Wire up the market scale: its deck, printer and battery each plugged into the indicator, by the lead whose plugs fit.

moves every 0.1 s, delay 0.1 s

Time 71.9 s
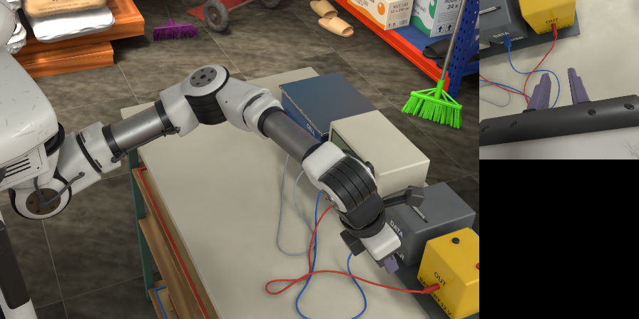C539 R560709434540590517538500407029e485664498

hold
hold
hold
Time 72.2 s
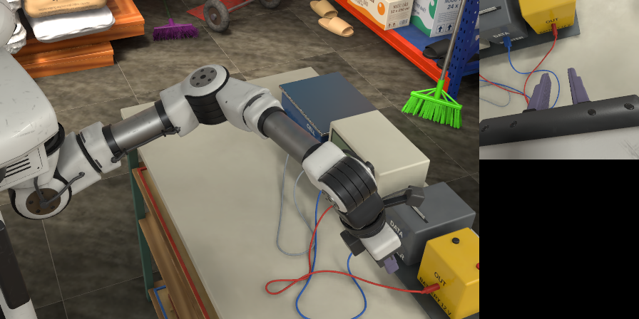C539 R561709434540590517538500407029e485664498

done
